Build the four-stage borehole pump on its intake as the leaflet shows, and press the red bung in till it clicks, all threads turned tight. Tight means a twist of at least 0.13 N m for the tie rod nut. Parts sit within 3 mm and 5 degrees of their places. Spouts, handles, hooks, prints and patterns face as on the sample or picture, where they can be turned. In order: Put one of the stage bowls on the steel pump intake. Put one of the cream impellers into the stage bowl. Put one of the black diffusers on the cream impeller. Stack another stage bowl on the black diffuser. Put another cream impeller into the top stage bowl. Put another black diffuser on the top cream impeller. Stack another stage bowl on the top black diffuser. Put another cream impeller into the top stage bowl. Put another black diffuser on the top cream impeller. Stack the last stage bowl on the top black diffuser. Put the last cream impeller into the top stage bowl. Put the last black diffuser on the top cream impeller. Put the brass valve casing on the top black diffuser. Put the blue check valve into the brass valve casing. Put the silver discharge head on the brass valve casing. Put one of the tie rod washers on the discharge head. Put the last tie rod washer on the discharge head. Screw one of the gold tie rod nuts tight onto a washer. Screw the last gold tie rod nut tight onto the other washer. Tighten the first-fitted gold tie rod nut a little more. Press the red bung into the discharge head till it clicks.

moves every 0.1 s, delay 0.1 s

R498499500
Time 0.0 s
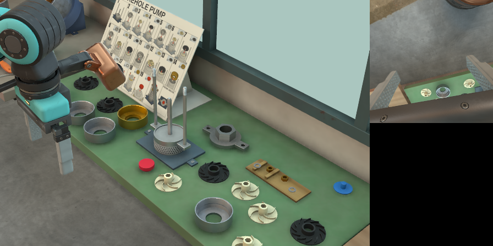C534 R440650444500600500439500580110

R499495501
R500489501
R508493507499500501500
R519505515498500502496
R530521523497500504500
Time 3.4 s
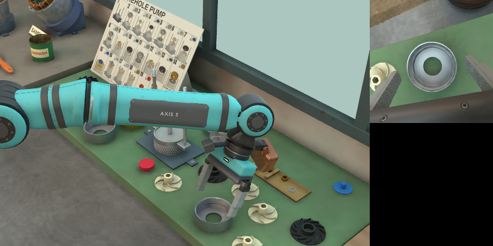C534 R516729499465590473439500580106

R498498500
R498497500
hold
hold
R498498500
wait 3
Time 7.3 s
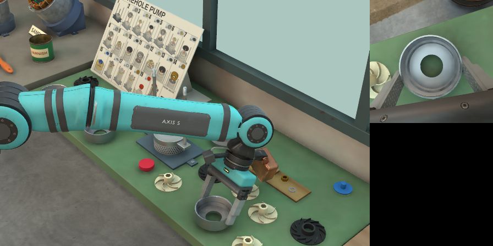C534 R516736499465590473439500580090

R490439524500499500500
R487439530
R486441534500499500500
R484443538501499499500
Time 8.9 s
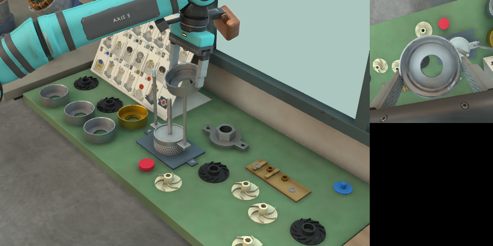C534 R497673553488599489436500577090

R479511550499499502500
R482528536495499506500
R488535521494499508500
R492530510494499507500
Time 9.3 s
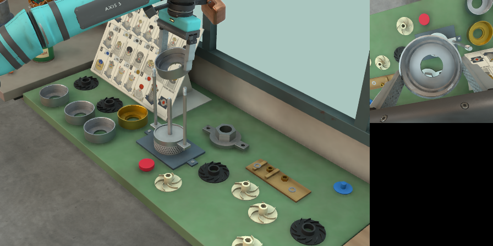C534 R491674571488599490435500576090

R496518503
R497507500498500502500
hold
hold
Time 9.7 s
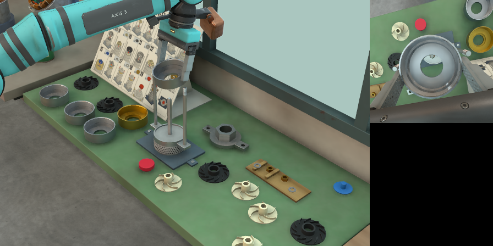C534 R489683573482597484434500575090

hold
R499500500500500501500
R498504500499500502500
R498512500497500503500
R497522499496500504500
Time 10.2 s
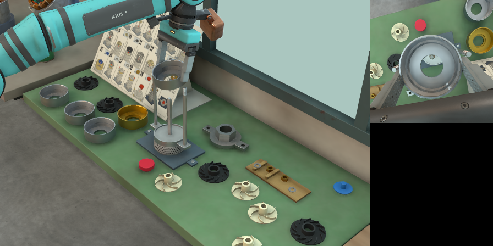C534 R489683573481597484434500575090

R497531499495500506500
R497538499494500507500
R497543499493500508500
R497545499493500508500
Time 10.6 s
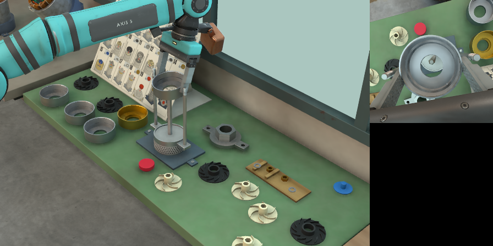C534 R488693573475594479434500576090

R497544499494500506500
R497544499496500504500
R498544499
R498544500499500501500
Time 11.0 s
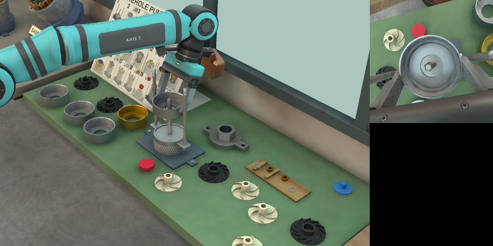C534 R488708572468590472435500576090

R499538500
R499530500
R499520500
R499512500
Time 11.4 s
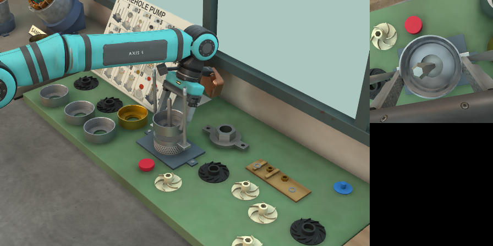C534 R488722572467590471435500576090

hold
hold
hold
hold
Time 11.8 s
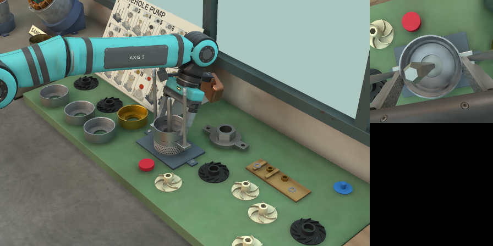C534 R488726572467590471435500576090

R498498500500500500510
R498498500500500500506
hold
hold
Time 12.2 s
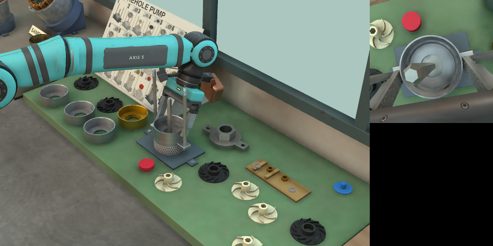C534 R488726572467590471435500576096

hold
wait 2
R503489504
R507478507
R513465510
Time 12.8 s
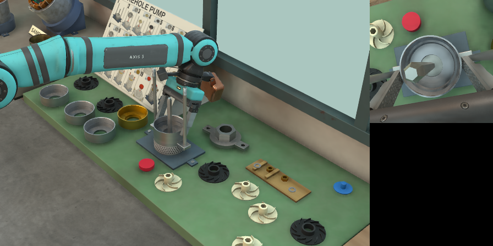C534 R488724573467590471434500576096

R518460508500499500500
R528466494501498499500
R537478478502497499460
R542492463502496499460
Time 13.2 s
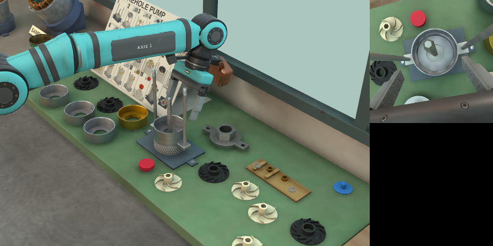C534 R496713574468590471433500575096

R544503454501496499460
R543510450500496499460
R543514449500496499500
R541517449501496499500
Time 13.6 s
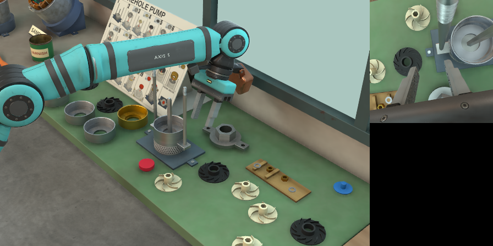C534 R511714559470591472430499572035

R540519449501495498500
R539521449501495498500
R538523449501495498500
R537525451501496498500
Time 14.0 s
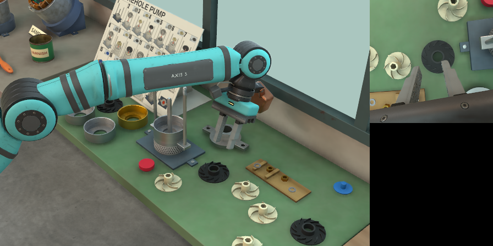C534 R525721542473592472427499568034

R533525454501496498500
R526522464
R517518475500498499500
R509511486
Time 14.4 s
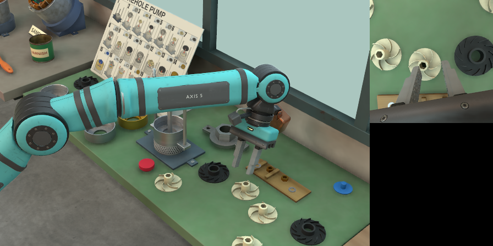C534 R536730528475593472424499565034

hold
hold
hold
hold
R499503500500497500500
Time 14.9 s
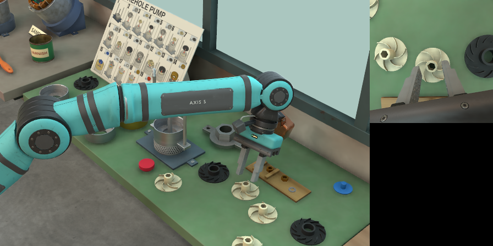C534 R537732525476593472424500565034

R499508500500495500500
R499512500500494500500
R499514500500495500500
R499514500
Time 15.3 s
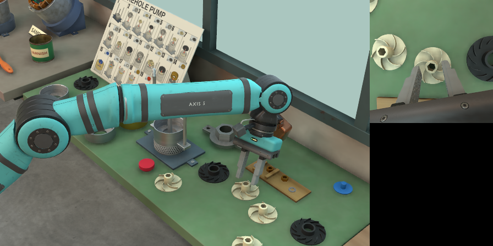C534 R537735525477593470420500561034

R499513500
hold
R499503500
hold
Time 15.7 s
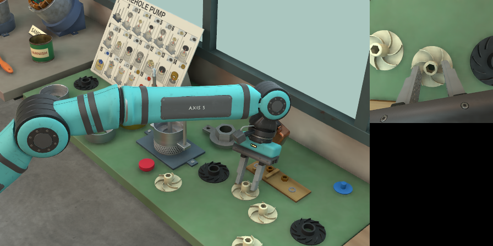C534 R538739525478593470419500559034

R498499500500500500480
hold
hold
R499498500
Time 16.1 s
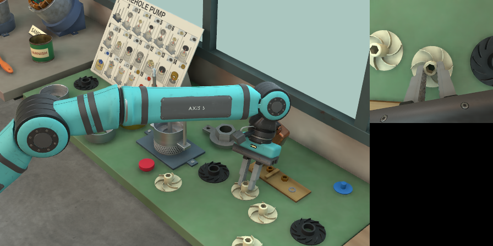C534 R537739525478593470419500559019

hold
R499498500500500499494
hold
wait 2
R498487500
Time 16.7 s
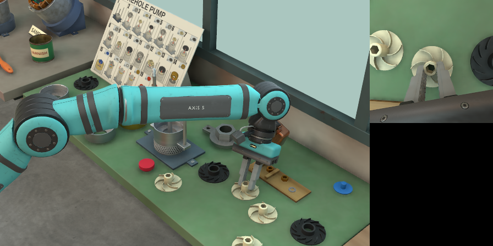C534 R537739525478593470419500559018

R496474500
R489457502500502500500
R479447503500503500500
R467444505500504500500
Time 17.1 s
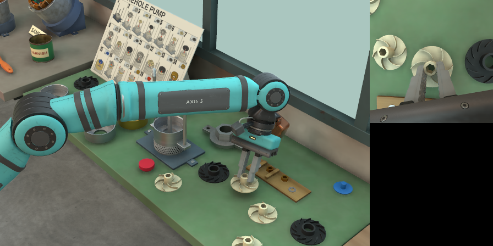C534 R536731526478593470420500560018

R457447507500504500500
R449452509500504500500
R445457510500504500500
R442461512500504500500
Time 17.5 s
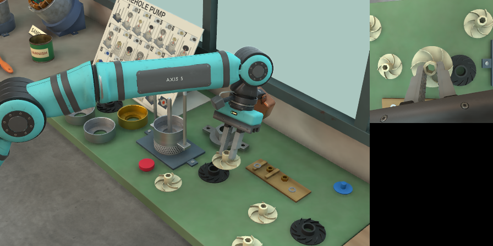C534 R522714528477593471423500563018

R440464514500504500500
R440466517500504501500
R440468520500505501500
R442469526500505500500
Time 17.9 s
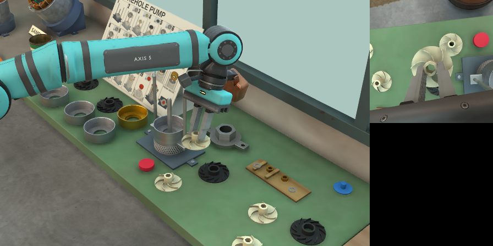C534 R503703532475593472426500567018

R444470531500504500500
R451472540500504500500
R461475549501504500500
R479480558501504500500
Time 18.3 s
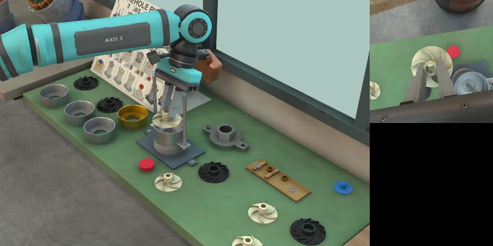C534 R487694541474593473429501570018

R495486562502504499500
R510495562503504498500
R517504557503504498500
R516512541501504499500
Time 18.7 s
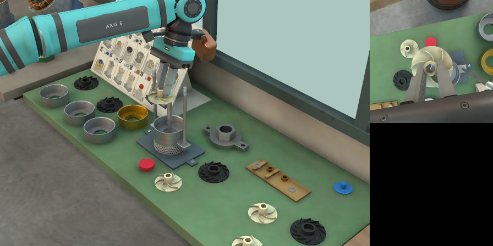C534 R484690563474594476432500574018

R510516524
R504513510499501501500
hold
hold
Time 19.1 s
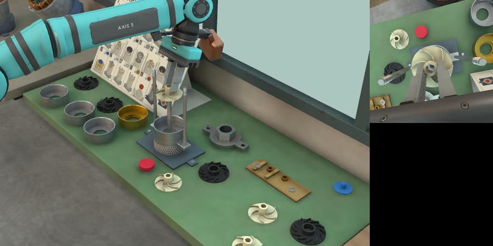C534 R488694572474594477434500575018

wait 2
R498499500
R498501500
R498503500
R499505500
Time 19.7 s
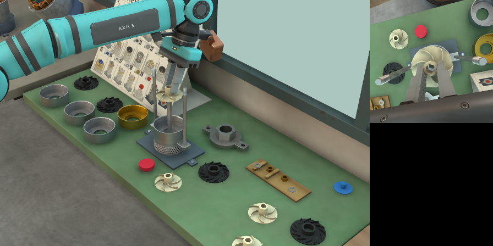C534 R488695572473594477434500575018

R499506500499500501500
R499506500499499501500
R499506500
R498506500
